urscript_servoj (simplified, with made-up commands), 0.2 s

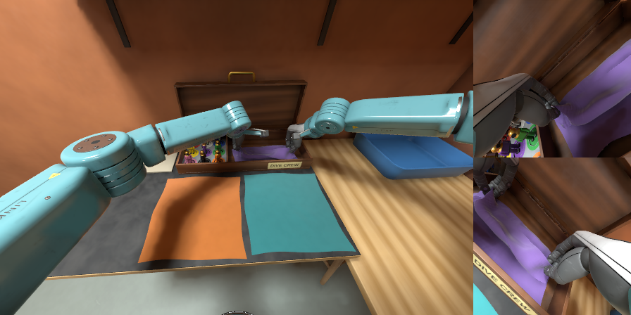R joints 119 42 -123 93 -109 44 -124, 634 -236 38, 0 0 -100, 99 11 0, 0, tips 15 43 122, 21 55 124, 4 55 123. L joints 95 -1 -88 59 48 -71 67, 665 -32 30, 3 1 -100, -100 -1 -3, 0, tips 15 -44 122, 21 -55 125, 5 -54 123. Torso joints 228. Base. Head -3 43. Camera 184 -4 427, 73 -4 -68, -5 -100 0
right: servoj([2.0794, 0.7384, -2.1383, 1.6157, -1.9111, 0.7594, -2.1593])
right: rq_move(255)
right: set_thumb([0.015, 0.043, 0.122])
right: set_index([0.021, 0.055, 0.124])
right: set_middle([0.004, 0.055, 0.123])
left: servoj([1.6511, -0.0161, -1.5297, 1.0282, 0.8302, -1.2382, 1.1645])
left: rq_move(255)
left: set_thumb([0.015, -0.044, 0.122])
left: set_index([0.021, -0.055, 0.125])
left: set_middle([0.005, -0.054, 0.123])
set_torso([0.228])
set_base([0.000, 0.000, 0.0000])
set_head([-0.0508, 0.7499])

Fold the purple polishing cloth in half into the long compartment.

right: servoj([2.0872, 0.7426, -2.1321, 1.6117, -1.9103, 0.7570, -2.1660])
right: set_thumb([0.016, 0.052, 0.119])
right: set_index([0.020, 0.046, 0.121])
right: set_middle([0.004, 0.053, 0.123])
left: servoj([1.6607, -0.0051, -1.5247, 1.0500, 0.8268, -1.2393, 1.1598])
left: set_thumb([0.017, -0.053, 0.118])
left: set_index([0.021, -0.047, 0.121])
left: set_middle([0.005, -0.053, 0.123])
set_head([-0.0509, 0.7475])
